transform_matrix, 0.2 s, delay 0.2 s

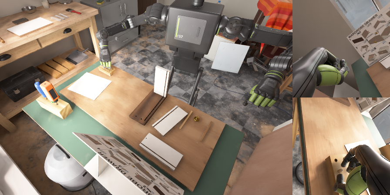R 275 -484 869, 0 -1 -100, 79 61 -1, 9, tips 17 30 107, 18 64 108, 6 43 74, -10 41 66, -21 39 60. L 507 355 1105, 49 -13 -86, -83 23 -51, 0, tips 35 -65 102, 20 -42 64, 5 -40 64, -10 -38 59, -22 -38 55. Base. Camera 1025 149 1594, -61 -27 -74, -42 91 1
right matrix: -0.611 0.792 0.002 0.275 0.792 0.611 -0.013 -0.484 -0.012 -0.007 -1.000 0.869; gripper: 0.009; thumb: 0.017 0.030 0.107; index: 0.018 0.064 0.108; middle: 0.006 0.043 0.074; ring: -0.010 0.041 0.066; little: -0.021 0.039 0.060
left matrix: -0.269 -0.830 0.489 0.507 -0.963 0.233 -0.134 0.355 -0.003 -0.507 -0.862 1.105; gripper: 0.000; thumb: 0.035 -0.065 0.102; index: 0.020 -0.042 0.064; middle: 0.005 -0.040 0.064; ring: -0.010 -0.038 0.059; little: -0.022 -0.038 0.055
base: 0.000 0.000 0.000

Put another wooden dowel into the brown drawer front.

right matrix: -0.611 0.792 0.003 0.275 0.792 0.611 -0.013 -0.483 -0.012 -0.006 -1.000 0.864; gripper: 0.007; thumb: 0.017 0.032 0.107; index: 0.018 0.062 0.108; middle: 0.006 0.043 0.075
left index: 0.021 -0.042 0.064; little: -0.021 -0.037 0.055
